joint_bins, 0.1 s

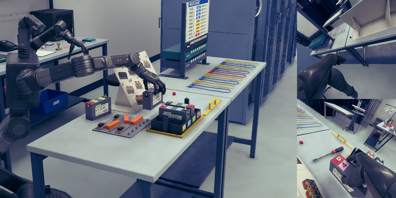R joints 122 37 -118 75 87 -52 70, 683 -239 135, 12 29 -95, 92 -38 0, 63, tips 13 26 125, 22 93 127, 4 115 124, -13 111 121, -34 69 111. L joints 115 90 -70 123 96 -88 25, 368 369 204, 0 0 -100, -99 17 0, 96, tips 15 12 123, 21 -106 124, 4 -106 125, -13 -107 122, -28 -104 102. Torso joints 228. Base. Camera 30 -2288 792, 28 91 -31, 96 -29 0

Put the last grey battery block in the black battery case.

129 128 130 127 130 125 126 127 128 128 128 128 128 128 128 128 128 128 128 128 128 128 128 128 128 128 128 128 128 128 255 128 128 128 128 128 128 128 128 128 128 128 128 128 128 128 128 128 128 128
